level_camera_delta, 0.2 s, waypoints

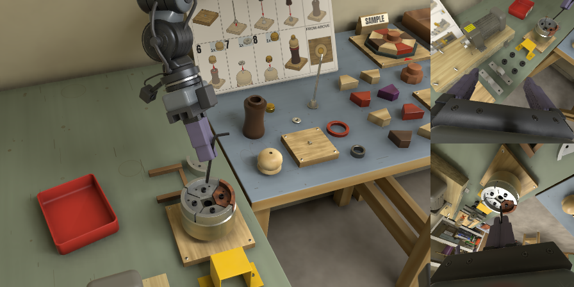R -16 538 583, 31 82 -49, 38 36 85, 4. L 161 490 218, -62 72 31, 54 11 83, 94. Base. Camera 705, 0 66 75, 100 0 0

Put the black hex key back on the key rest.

R489503514478469521496 L500500500
